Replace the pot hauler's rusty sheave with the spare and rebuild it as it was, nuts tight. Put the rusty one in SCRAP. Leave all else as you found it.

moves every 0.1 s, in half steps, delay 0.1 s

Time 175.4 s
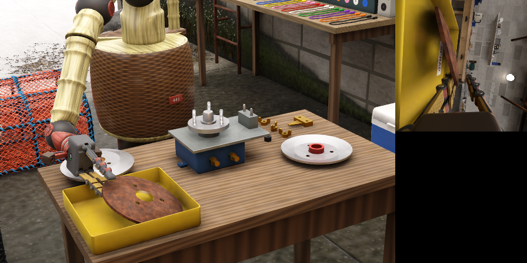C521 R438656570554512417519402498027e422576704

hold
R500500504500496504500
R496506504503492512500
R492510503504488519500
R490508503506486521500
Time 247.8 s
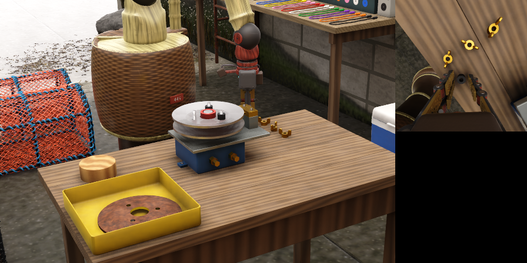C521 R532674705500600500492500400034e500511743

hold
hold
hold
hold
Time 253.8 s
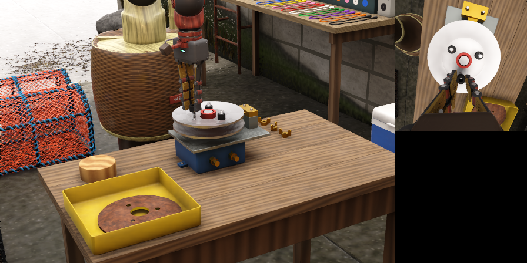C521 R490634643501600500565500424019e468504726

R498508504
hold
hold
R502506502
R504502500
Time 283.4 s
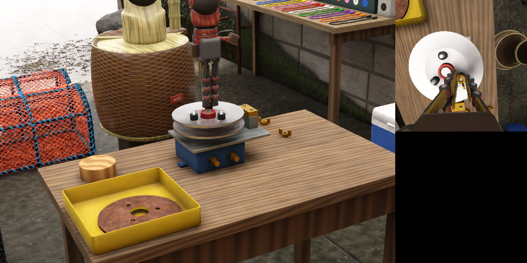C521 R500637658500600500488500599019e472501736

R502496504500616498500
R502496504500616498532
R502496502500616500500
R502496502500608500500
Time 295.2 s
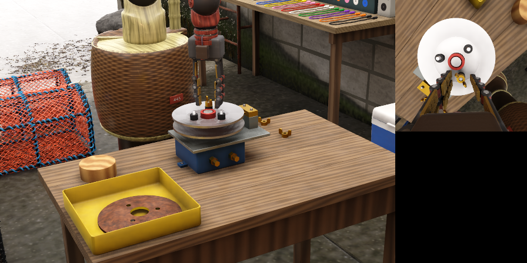C521 R501637659500600500405500532046e472499736

R502456504500498500500
R507456507500496500500
R526464515500488500500
R548478524500478502500
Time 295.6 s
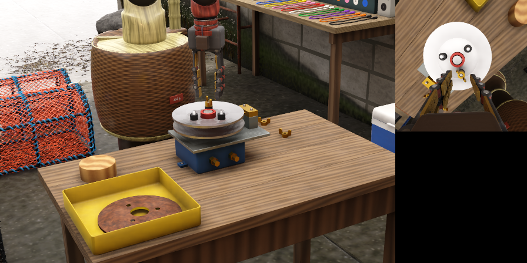C521 R502629659500600500405500530042e472496740

R575490535500466502500
R596494543500456500500
R609496551500448500500
R616496556500446498500
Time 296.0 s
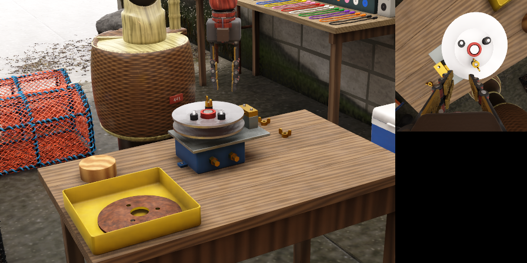C521 R519627666499600500400499503039e481496744

R618498558500444498500
R616500556500444498500
R605508548500448498500
R590522540500454498500
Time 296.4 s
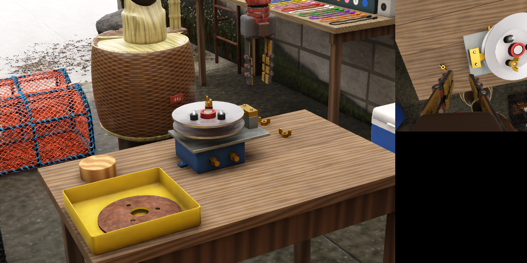C521 R544628677499600500407499463039e492498747

R567544530500460498500
R546562521500466498500
R525586511500472498500
R509602505500476498500
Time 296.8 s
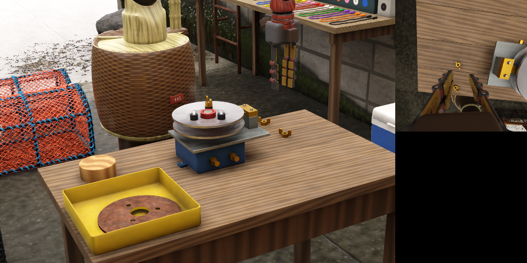C521 R557638683499600500421499439039e501506745

R500602502500482498500
R498588500500486498500
R496562500498490498500
R496540502498492498500
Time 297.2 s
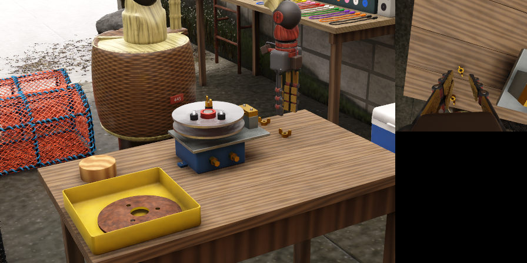C521 R559659684499600501429500429039e507517740

R498514500
hold
R496496500
hold
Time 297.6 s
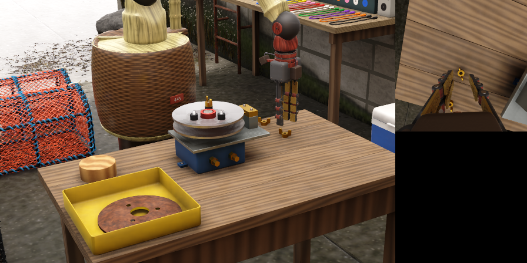C521 R558663684500600500431500427039e507518739

hold
hold
R496496500
R496496498
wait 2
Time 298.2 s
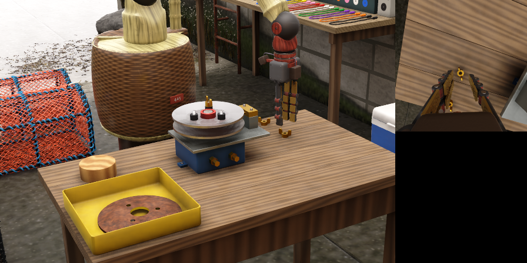C521 R558663683500600500431500427039e507518739

hold
R498510502500502500495
R500524502
R500536502
R502540500500502500500
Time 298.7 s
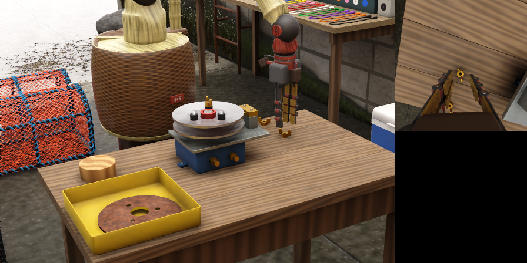C521 R558666683500600500431500428039e509522738

R500536502
R498528502
hold
R496502502
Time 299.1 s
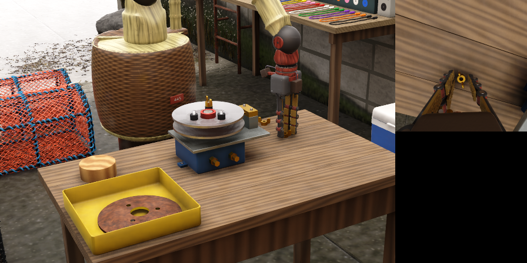C521 R559674683500600500430500429034e510526736

hold
R496498502500500500466
R498496500
hold
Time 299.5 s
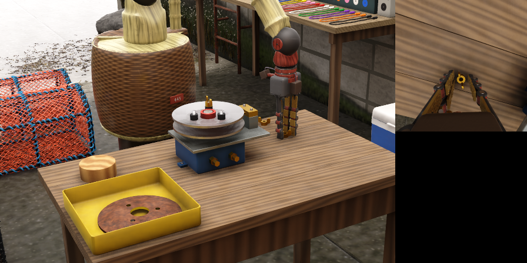C521 R559674684500600500430500429034e510526736

hold
hold
hold
hold
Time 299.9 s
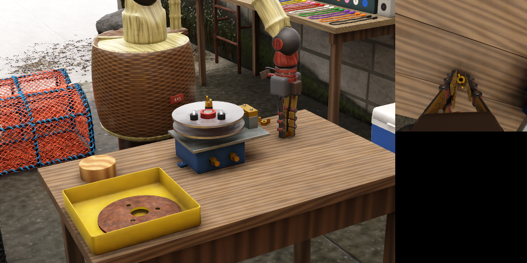C521 R559674684500600500430500429019e510526736

hold
hold
hold
R498478500
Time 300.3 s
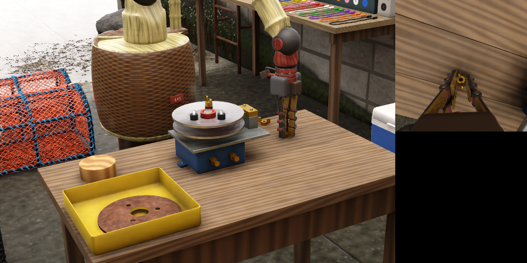C521 R559674684500600500430500429018e510526736

R498460500
R498450500
R496458502
R496474502
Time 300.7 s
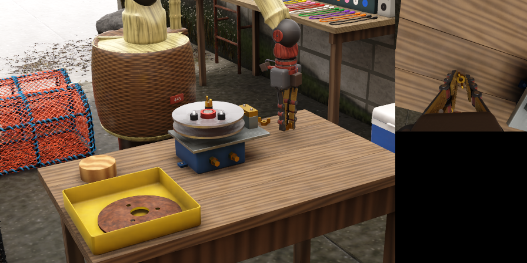C521 R559666684500600500430500429018e508521739

hold
hold
hold
R498480502500494500500
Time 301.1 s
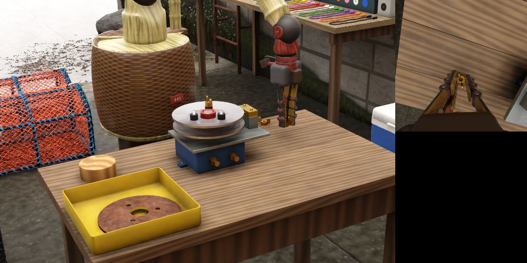C521 R559665683500600500430500429018e508520739

R496458502500488500500
R498426500500480498500
R496404500500470500500
R494382497500462500500
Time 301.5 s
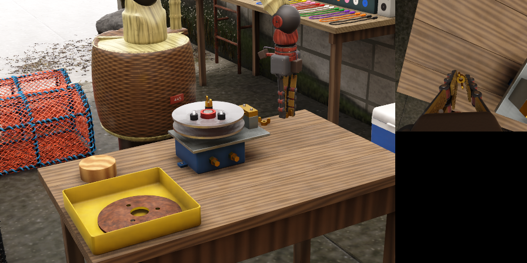C521 R559652683500600499441500419018e504512743

R489378495500454500500
R476390483500442500500
R461410469502430502500
R439436451502416502500
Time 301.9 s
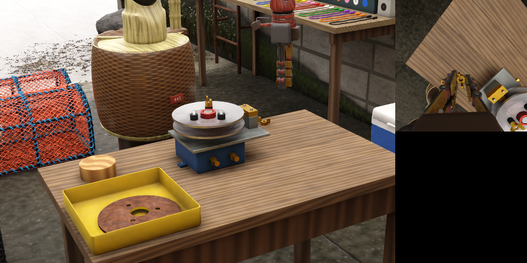C521 R554630680501600500478500402018e496501747

R425456435500402502500
R412476428498394500500
R408490425498394500500
R406496425498394502500
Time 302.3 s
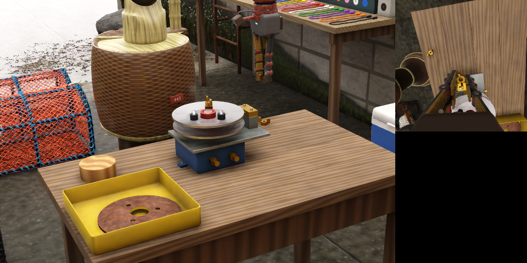C521 R537625666501600500549500413018e487500742

R408498423498394502500
R410496425498394502500
R412496428498398502500
R421500437498408502500
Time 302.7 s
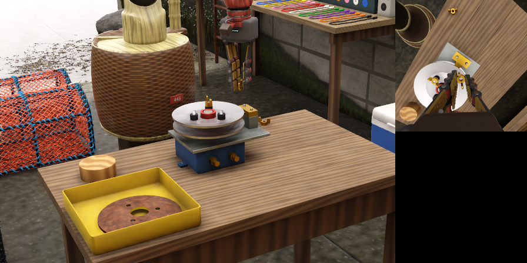C521 R518625650501600501596500471018e480502734

R437504451498426502500
R457516469498446502500
R480526484498466500500
R492534497500482500500
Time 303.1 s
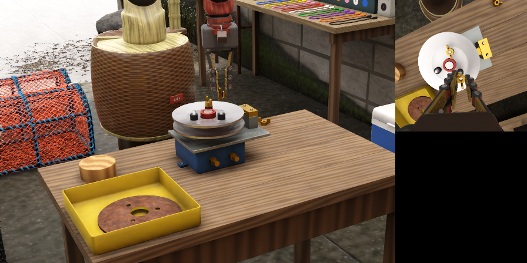C521 R508628642501600501599499513018e476506728

R498532502498492500500
R500522502498496500500
hold
hold
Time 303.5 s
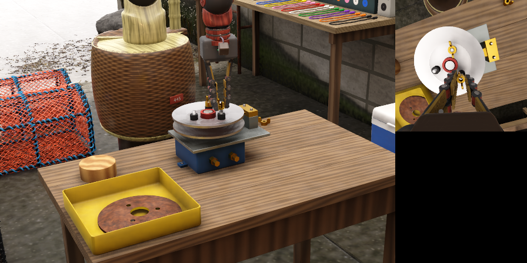C521 R508634641501600500599499517018e476509726

Re510504487
hold
hold
hold
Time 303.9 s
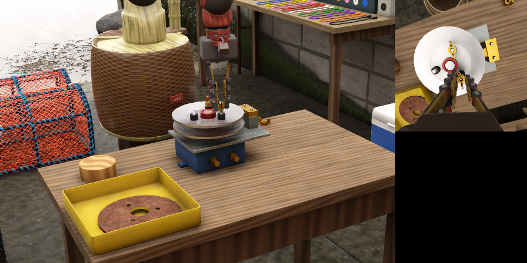C521 R508634641500600500599499517018e476508726

hold
hold
R501496506
hold
R502494504
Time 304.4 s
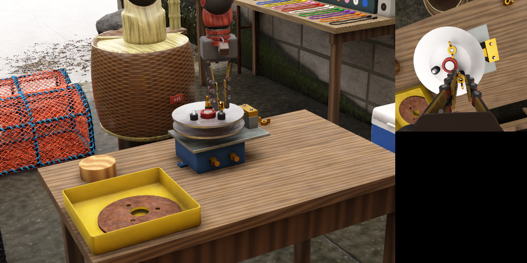C521 R508634642501600500599499517018e477508726

hold
hold
R500502504
R500506504
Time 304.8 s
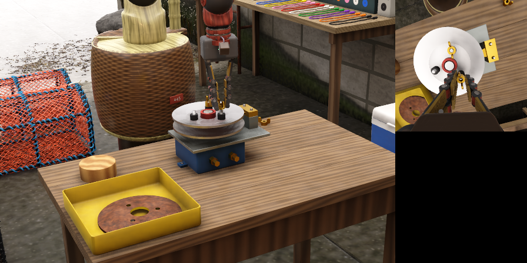C521 R509634642501600500599499517018e477508726

R500508504
R500506502
R500504502
hold
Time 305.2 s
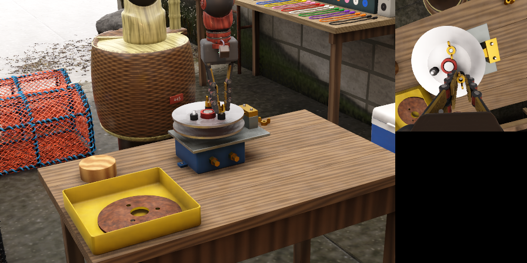C521 R509636642501600500599499517018e477509726

hold
R500498504500548500500
R500498504500594500500
R500498504500614500500
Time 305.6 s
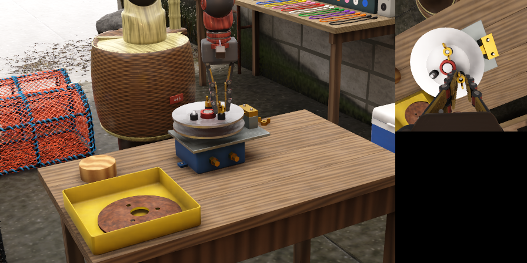C521 R509636642500600500599500484018e477509726

R500498504500616500500
R500498504502616500500
R500498504500616498500
R500498504500616498500
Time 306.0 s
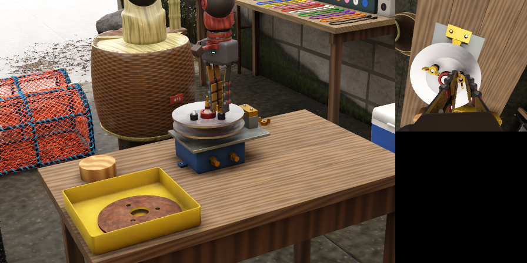C521 R509636642500600500554500416018e477509726

R500498504500616498500
R499498506500616500500
R499498506502616500500
R499498506502616498500
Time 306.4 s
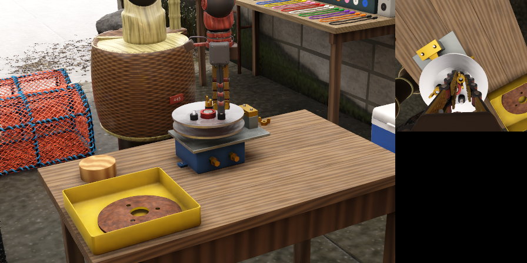C521 R509636642500600500473500404018e477509726

R499496506500616498500
R499496506500616498500
R501496506502616500500
R501496506502616500500
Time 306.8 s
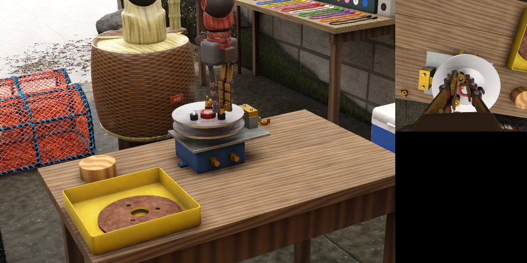C521 R508636642500600500410500456018e477509726

R501496506500616498500
R501496506500616498500
R502496504500616498500
R502496504500616498500
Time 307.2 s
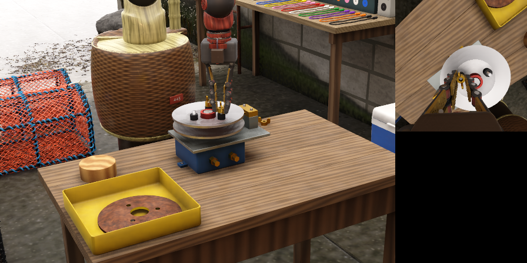C521 R508636642500600500407500537018e477509726

R502496504500616498500
R502496504500616498500
R502496504500616498500
R502494504500616498500
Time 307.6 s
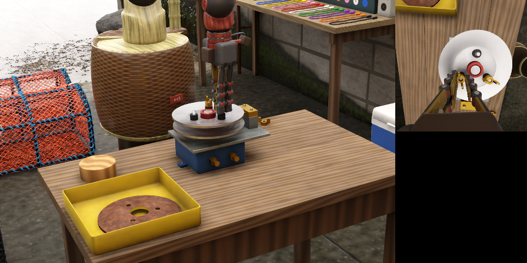C521 R508636642499600500466500594018e477509726

R502494504500616498500
R502494504500616498500
R502494504500616498532
R500494504500616500500
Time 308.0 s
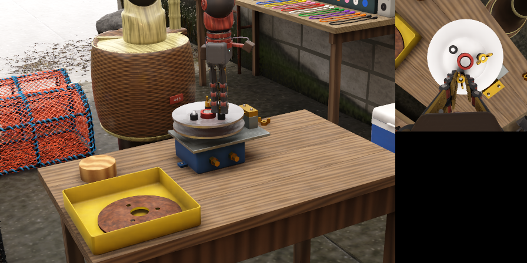C521 R509636642500600500548500588018e477509726

R500494504500610500500
R500494504500570498500
R500494504500520498500
R500496502500458500500
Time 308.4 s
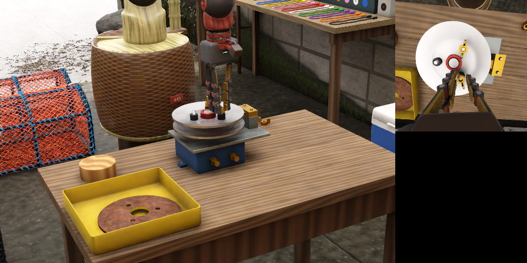C521 R508636642501600500584499554033e477509726

R500498500500410502500
R502498502500388502500
R502496502498384500500
R500494504498384500500
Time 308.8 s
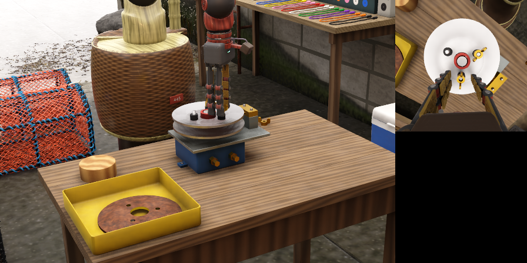C521 R509636642500600500527500596050e477509726

R498494504500384500500
R498496504500384500500
R500498502500384500500
R500498502500384502500
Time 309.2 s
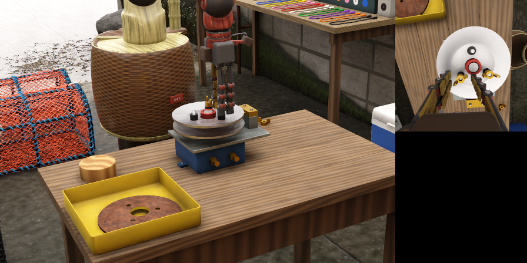C521 R508636642500600500446500584050e477509726

R500496502500384502500
R500496504500386500500
R500496504500386500500
R500496504500384500500
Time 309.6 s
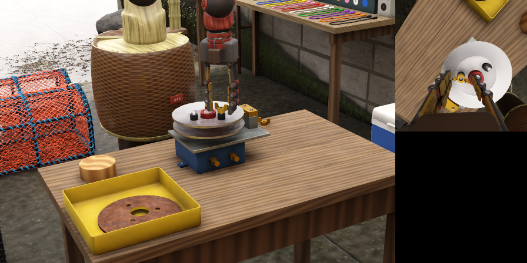C521 R508636642500600500401500516050e477509726

R500496502498384500500
R500496502498384500500
R500496504500384502500
R500496502500384502500
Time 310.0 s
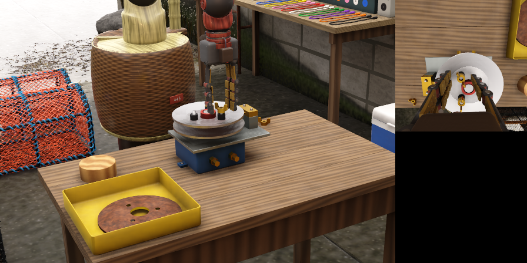C521 R508636642500600500423500437050e477509726

R500498502500384500500
R500498502500386500500
R500496504498386500500
R500496504498384500500
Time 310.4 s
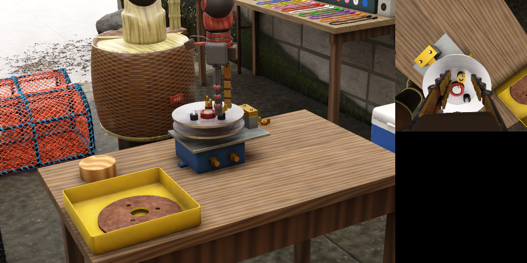C521 R508636642500600500495500400050e477509726

R500496504500384502500
R500496502500384502500
R500496502500384500500
R500496502498384500500
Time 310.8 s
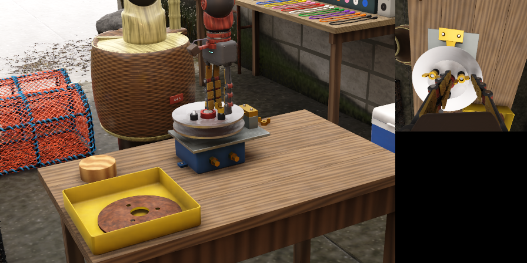C521 R508636642500600500572500430050e477510726

R500496504498384500460
R500496504500384500460
R500496504500392500460
R500496502500432500500
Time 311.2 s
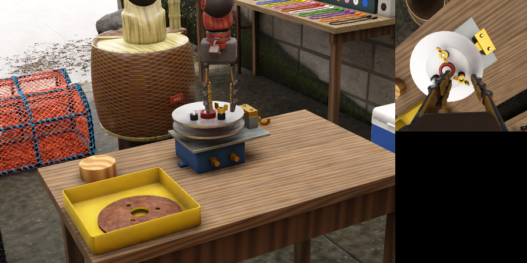C521 R508636642500600500600500505050e477510726

hold
R500496502500496500460
R500496502498500500462
Re506502487
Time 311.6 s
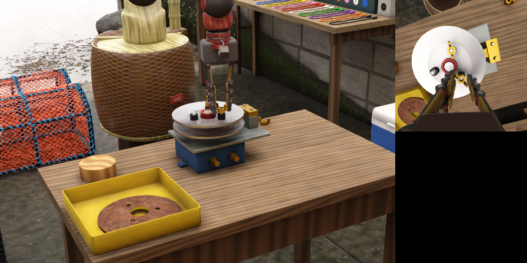C521 R508636642500600500599500517025e477509726

hold
hold
R500496504500500500500
hold
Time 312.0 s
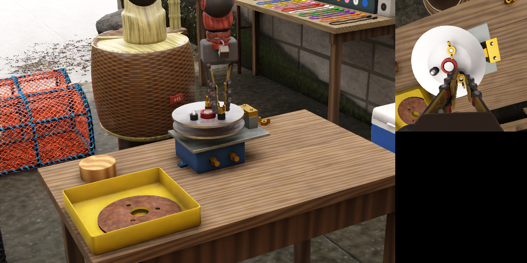C521 R508636642501600500599499517019e477509726

hold
R500496504500546500500
R500498504500594500500
R500498504500614500500
R500496504502616500500
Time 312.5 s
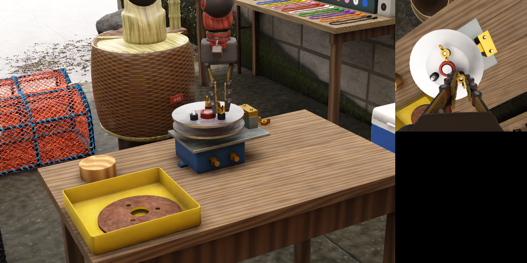C521 R509636642500600500597500474019e477509726

R498496504502616500500
R498498504500616498500
R498498504500616498500
R498496504500616498500
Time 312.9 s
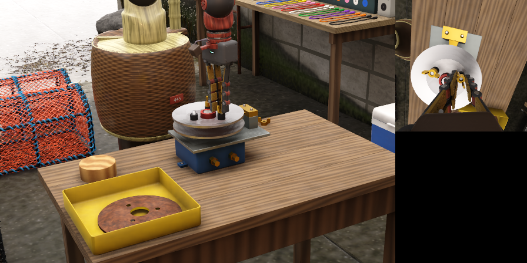C521 R509636642500600499545499411019e477509726

R498498504502616500500
R498498504502616500500
R498498504500616500500
R498496504500616498500
